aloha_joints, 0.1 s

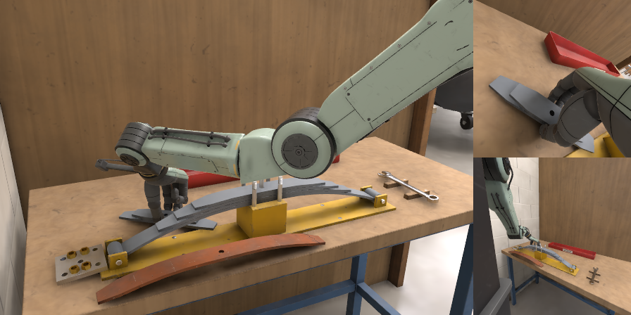R joints -11 39 49 -38 -86 84, 743 6 19, -3 -2 -100, 32 -95 1, 39, tips 19 28 148, 30 86 150, 8 86 150, -13 50 69. Torso joints 734. Base. Camera 85 653 516, 53 -77 -35, -82 -57 0
[-0.196, 0.678, 0.859, -0.656, -1.494, 1.471, 0.34, 0.019, 0.028, 0.148, 0.030, 0.086, 0.150, 0.008, 0.086, 0.150, -0.013, 0.050, 0.069, 0.734, 0.000, 0.000, 0.000]

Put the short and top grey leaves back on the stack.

[-0.199, 0.668, 0.892, -0.664, -1.514, 1.460, 0.21, 0.022, 0.058, 0.140, 0.029, 0.071, 0.146, 0.007, 0.072, 0.145, -0.013, 0.052, 0.068, 0.734, 0.000, 0.000, 0.000]
